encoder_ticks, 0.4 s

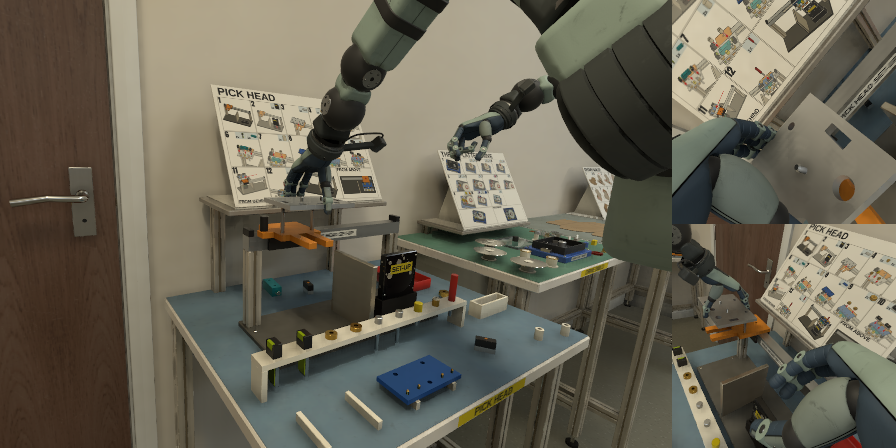R joints 155 34 8 107 -17 -35 -18, 482 -150 391, -28 50 -82, 87 50 0, 29, tips 12 18 105, 20 60 105, 5 61 105, -8 34 55. L joints 143 -8 -4 104 -6 1 7, 584 175 283, 4 -1 -100, -100 0 -4, 81, tips 13 16 100, 18 -95 102, 3 -92 104, -10 -93 100. Torso joints 777. Base. Camera -27 565 401, 79 -58 -21, -58 -81 5
3813,2440,2138,3268,1856,1652,1842,29,12,18,105,20,60,105,5,61,105,-8,34,55,3675,1955,2006,3235,1982,2057,2133,81,13,16,100,18,-95,102,3,-92,104,-10,-93,100,777,0,0,2048

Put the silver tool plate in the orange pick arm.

3814,2441,2137,3269,1856,1652,1841,29,13,18,104,20,60,105,5,61,105,-8,34,55,3668,1965,2004,3235,1972,2070,2123,81,11,-1,104,17,-79,106,4,-85,105,-10,-89,102,777,0,0,2048
